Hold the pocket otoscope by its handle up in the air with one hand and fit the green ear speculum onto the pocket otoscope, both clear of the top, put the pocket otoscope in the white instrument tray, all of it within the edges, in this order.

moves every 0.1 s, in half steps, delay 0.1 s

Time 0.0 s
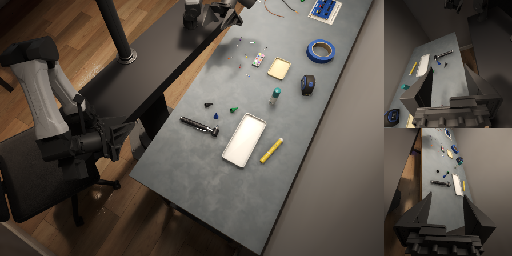C565 R446685344581543539559438448075 L509684432458541419423530556075

hold
R507506504496496501500 L503506491501500499500
R518516510490488502500 L508516477504502499500
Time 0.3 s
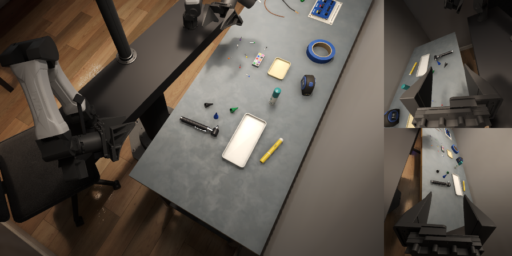C565 R446685344581543539559438448075 L509685432458542419423530556075

R533530515480478503500 L517532460510504496500
R545542522470468505500 L523546442517506491500
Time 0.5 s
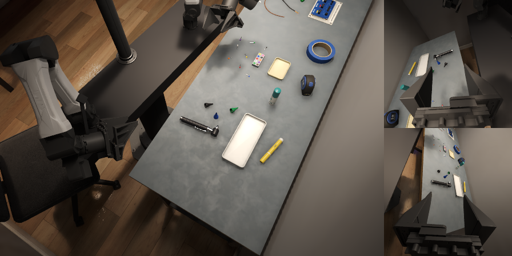C565 R448686345579545541561436454075 L510687430458544421424530557075

R555552526460458506500 L530556429528510486500
R561556529456448508500 L536562418537514480500
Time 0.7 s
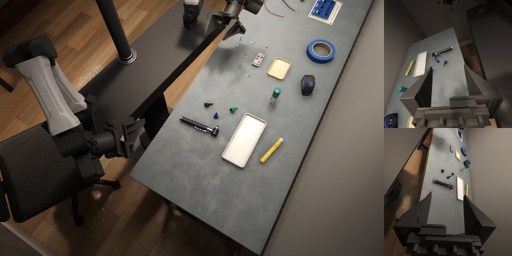C565 R453691347573551545567432468075 L512692424457550425426528561075

R564556529453444508500 L540564413544516476500
R565556530452442509469 L541564409546516473460
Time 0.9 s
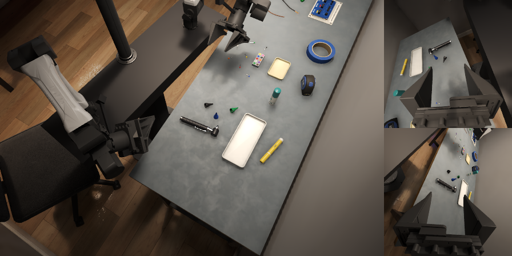C565 R459696350564559549572431491075 L516697417457562435432525569075

R567554532453442508500 L541560409546516473460
R568550533455442509500 L540556408546516473467
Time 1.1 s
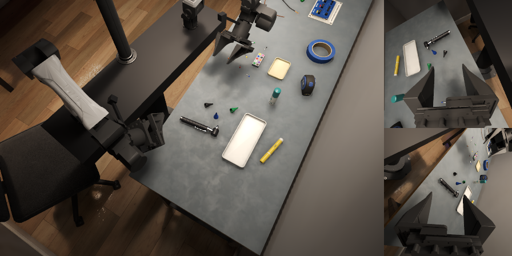C565 R465701353553569550573433515062 L519703408460575448438520576055

R570548535456444508500 L541554406544514473500
R570550535458444506500 L540554408539512474500
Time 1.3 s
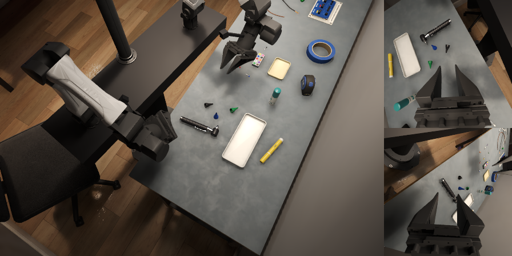C565 R472705356541577549569439538044 L523708400464585462444513582033

R568556533459444505500 L537558413535512476500
R565558530462446505500 L530560420529510478500
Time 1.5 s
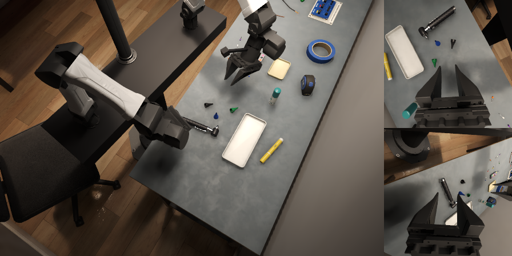C565 R478710359532584544562446558044 L527713391470592474448508585033

R554558525466452506500 L526560433524508481500
R537556519470458505500 L521558450518504487500
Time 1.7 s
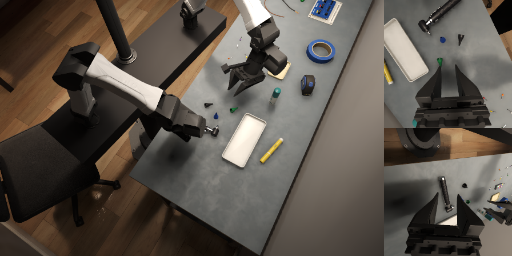C565 R483714362525588540553453570044 L529717385475595481451504587033

R521548513477466503500 L515550467513502493500
R509534506486478503500 L507538484507502496500
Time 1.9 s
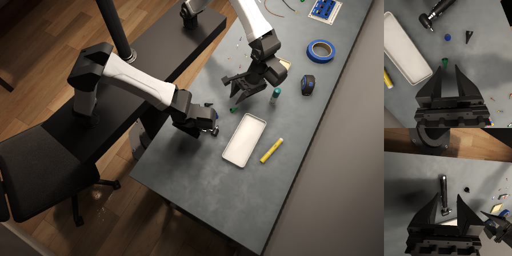C565 R488721364518593533541463583044 L532724379479597488453501588033

R504520501493488501500 L504524493
L503512497
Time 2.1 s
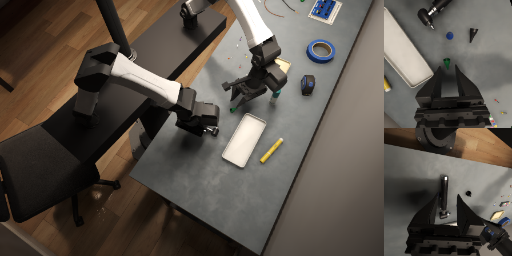C565 R488723365515594530536466587044 L532727378480598490454499589033

R501504499497498500500
hold
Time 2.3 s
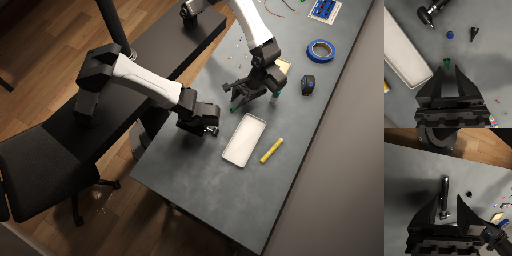C565 R488724365515594530535467587044 L532727378480598490454499589033

hold
R501512501499498499500 L500514497
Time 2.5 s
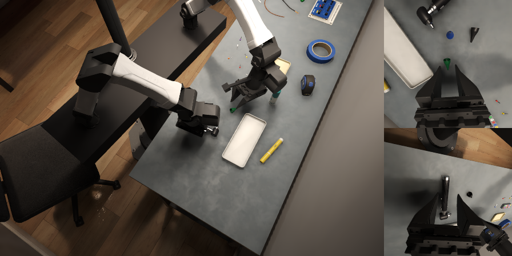C565 R488724365514594530535467588044 L532727378480598490454499589033

R503528506500498497500 L499530496499500499500
R503540506 L497542494497500500500
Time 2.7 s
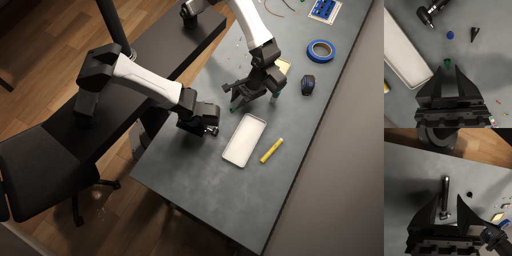C565 R489725365515594530535467588044 L532729378480598490454500589033

R503544506 L494546494
R503540506499500499500 L494542494
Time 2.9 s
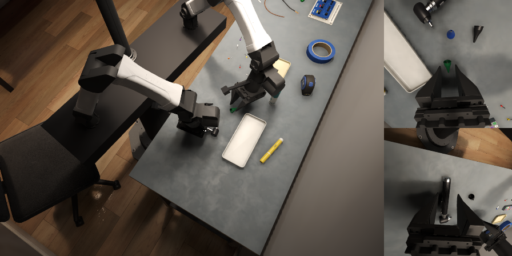C565 R489729365515594530534467588044 L532733377481598489454501589033

R501532504 L496534496
R500520503 L497524497
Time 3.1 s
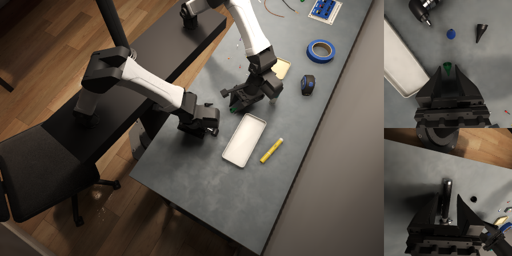C565 R489732366516594529534467588044 L531736377481598489454501589033

R500512500500500500500 L499514499
hold
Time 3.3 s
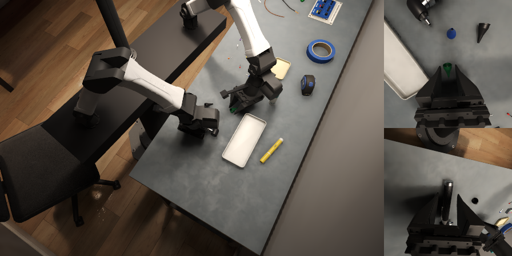C565 R489734366516594529534467588044 L531737377480597489454501589033

hold
R500502500500500500460 L499512499500500500479
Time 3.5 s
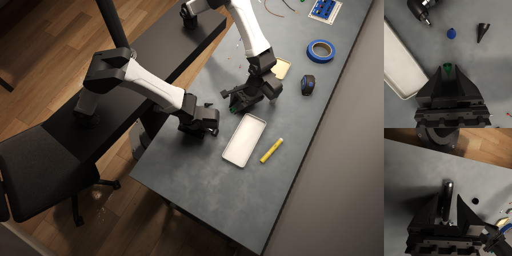C565 R489734366516594529534467588044 L531737377480597489454501589033

R500504500500500500460
R499504501500500500460
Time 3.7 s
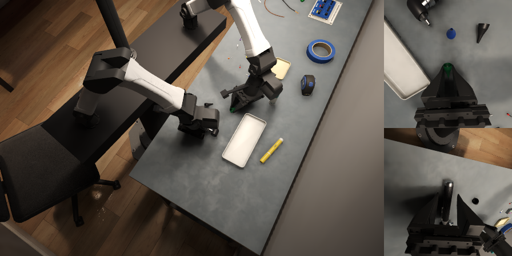C565 R489734366516594529534467588044 L531737377480597489454500589018

hold
L501512499501500499492
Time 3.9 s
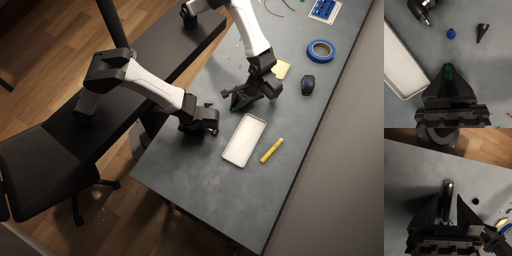C565 R489734366516594529534467588044 L531737377479597489454500589018

R500500500500500500460
R500500500500500500480
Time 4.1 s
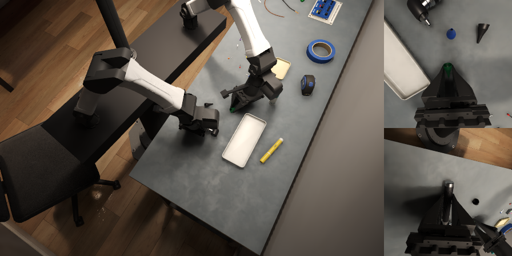C565 R489734366516594529534467588019 L531737377479597489454500589018

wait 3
R501482501493502496500 L499494499500494497500
R503464503484504490500 L497474500501488499500
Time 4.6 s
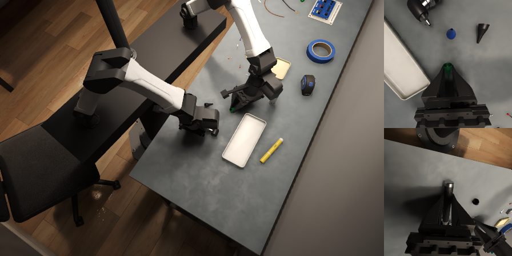C565 R489734366516594529534467588019 L531737377479597489454500589018

R509448508474504483500 L493450504501482501500
R514440520466506478500 L489430511501476501500
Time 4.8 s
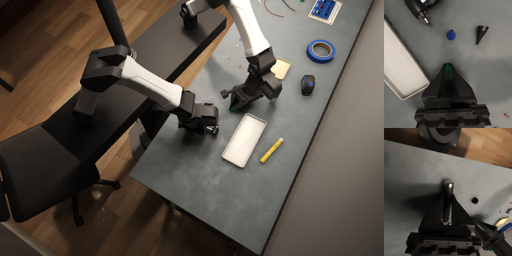C565 R489732366518595525534470589019 L531736377480597489451500587018

R519440535459506474500 L478416526501474507500
R520442548454506472500 L469408540502472513500
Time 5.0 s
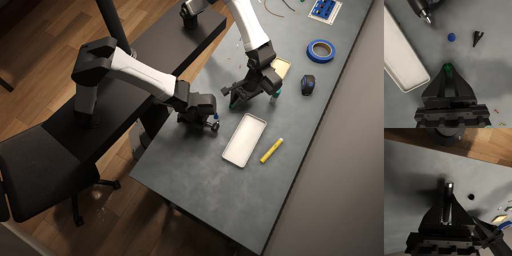C565 R490726368525596515533477592019 L530730378480597488445499584018

R516450558453506471500 L464406548503476520500
R511454564454504472500 L465410553504478524500
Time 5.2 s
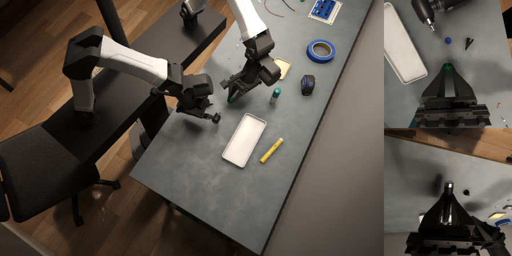C565 R492721372533595500533489594019 L528721381478597486438497579018

R505460561457502475500 L465420541506482525500
R503462554462500479500 L466432526506488525500
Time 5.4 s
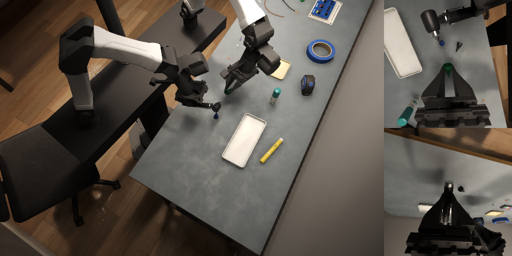C565 R492717378540590485534500594019 L524713386472595486433492574018

R505468538472498486500 L473452507504492521500
R504476524482498490500 L480470495502496516500
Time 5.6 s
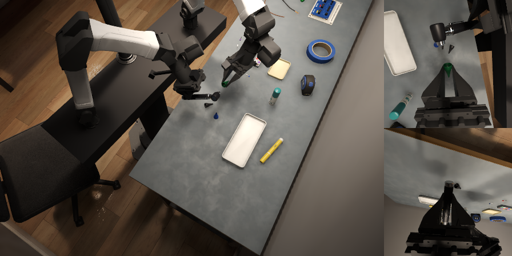C565 R492714383546585474534510593019 L521707389465593487431485571018

R503488511
L496496496501498504500
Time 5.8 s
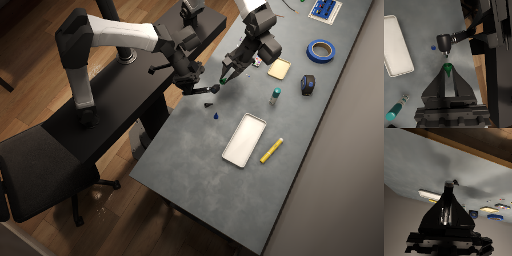C565 R492711386549582469533515593019 L519703389461591487431480570018

R503496500
hold
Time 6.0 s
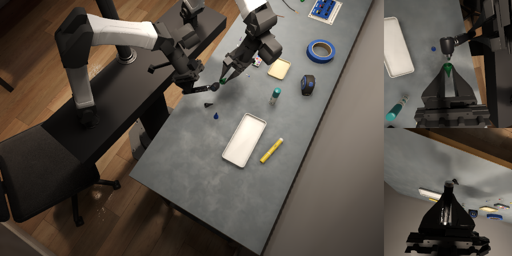C565 R492711387549581469533516593019 L519703388460591487431480570018

hold
L491500497499498504500
L484500496497496506500
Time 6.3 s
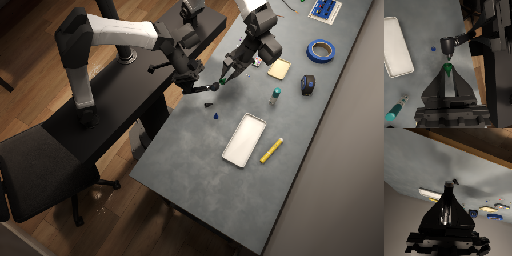C565 R492711387549581469533516593019 L519703388460591487431479569018

L483496492497496506500
L486490486
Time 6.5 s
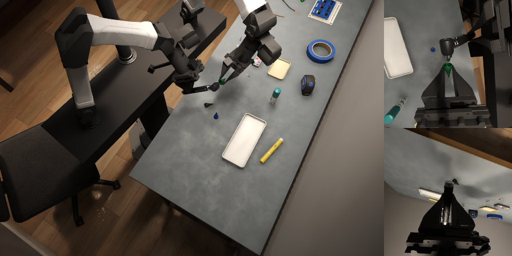C565 R492711387549581469533516593019 L518703388458590486431479569018

L487488482
R504498499 L488488480
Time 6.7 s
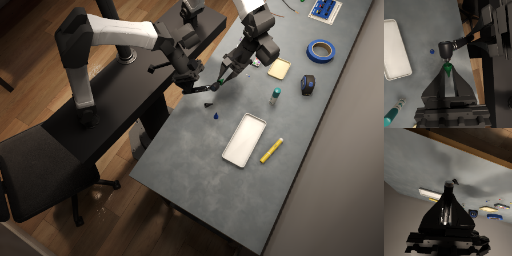C565 R492711387549581469533516593019 L517703387458589486430478569018

R506500506501500499500 L486486478494500503500
R509500514506496497500 L484482473492500506500
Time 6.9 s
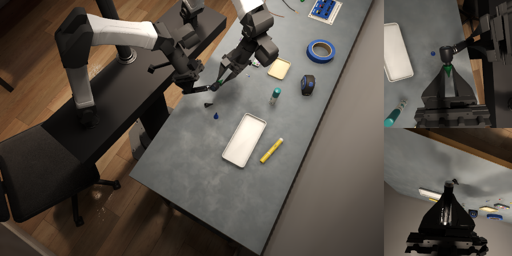C565 R492711387549581469533516593019 L516701385458589485430479569018

R510504527511492497500 L480474466485500510500
R513506541516486498500 L477466461479500513500
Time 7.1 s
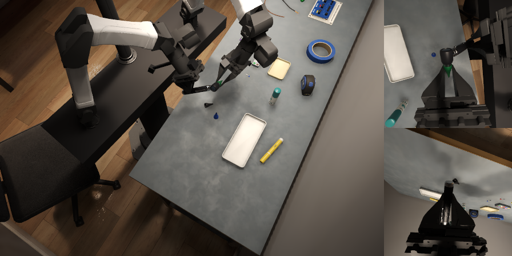C565 R492711387549581468533516593019 L515701384458590484430480569018

R516506555521480498500 L473458456473500519500
R518506565524476498500 L471452449468502522500
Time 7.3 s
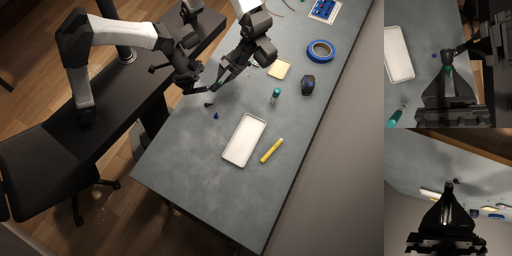C565 R492711387549581469533516593019 L515700383459590484430480569018

R518504565527476498500 L473452451468502522500
R516504558523478500500 L477458455470500519500
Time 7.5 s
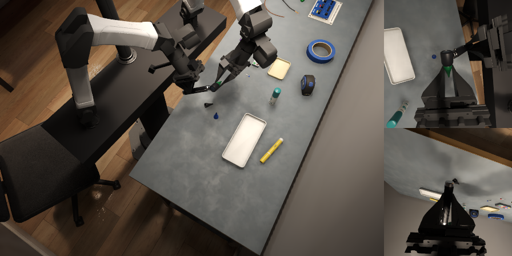C565 R493711388550581470533515593019 L514700382457589483431480569018

R510502538516484498500 L484474470482500513500
R504500516507494499500 L491490486493498507500
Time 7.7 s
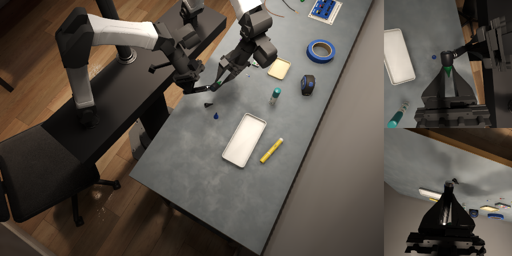C565 R493711388550581470533515593019 L514699382457589483431481570018

R500498497499500499500 L497502500501498501500
R498496484493506499500 L504510510507498499500
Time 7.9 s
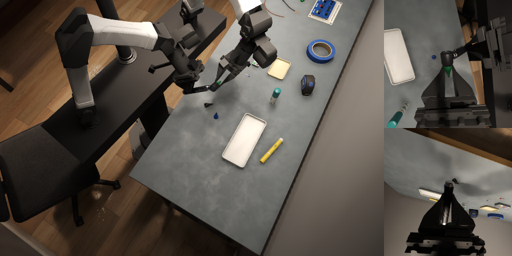C565 R493711387550581469533515593019 L514700383458589483431480569018

R498494484493506499500 L506510511508498497500
hold
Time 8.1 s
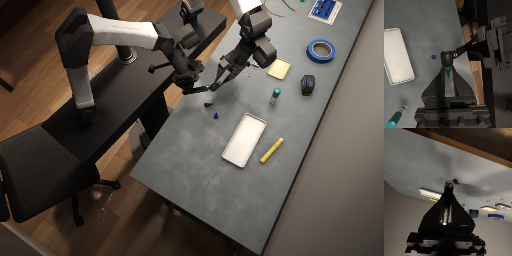C565 R492711386549581468534516593019 L514700383458589484430479569018

hold
L504508507
L504508507506500497518
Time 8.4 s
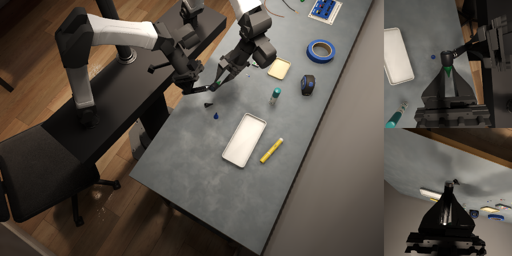C565 R492711386549581467534517592019 L514700383458589485430478568018

hold
hold
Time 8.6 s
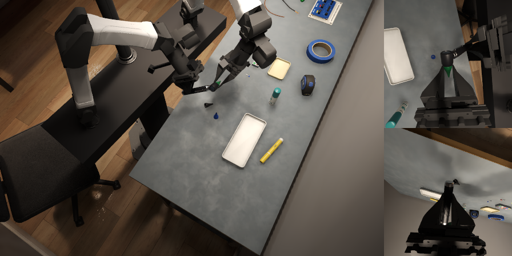C565 R492711386549581467534517592019 L514700383458589485430479568020

R503496494
hold
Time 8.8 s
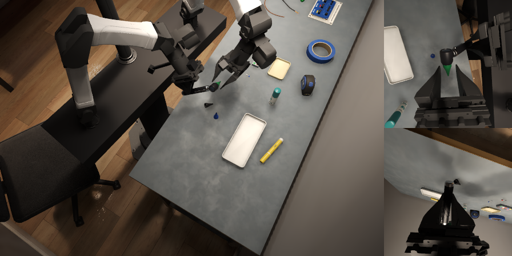C565 R492711386549581466535518592019 L514701384458590486430478568036

R508498491504512496500 L506502508503498497500
R517500486513520493500 L511500514501498496500
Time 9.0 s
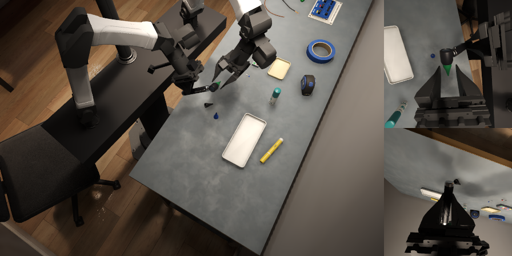C565 R492711385549581466535517592019 L514701384458590486430478568036

R525502480521532490500 L519494521501496493500
R535504473528540488500 L523490525498496490500
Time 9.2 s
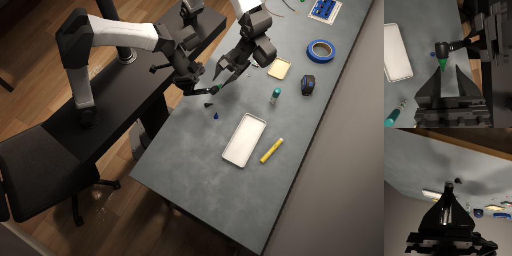C565 R493711384548581466542512590019 L515701385459590486429479567036

R548504460532548487500 L526488534498496490500
R555504447535554487500 L526488545501496490509
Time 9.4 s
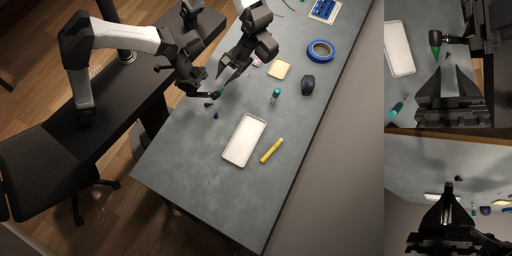C565 R496712382546583469554502584019 L518700387463592484427482566036

R562502443535556487500 L530486549500496489500
R566500438535556487500 L533484555500496489500
